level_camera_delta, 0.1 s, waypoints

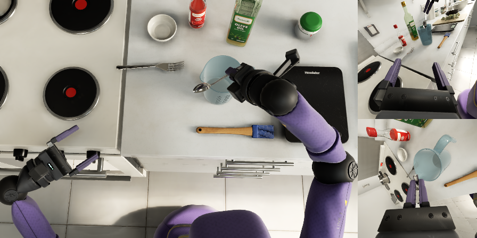R 117 713 293, -32 76 56, 60 62 -50, 6. L -221 771 148, 81 7 59, 51 42 -75, 68. Camera 915, 0 97 26, 100 0 0

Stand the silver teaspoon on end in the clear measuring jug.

R522477527523486481494 L500500500500500500500
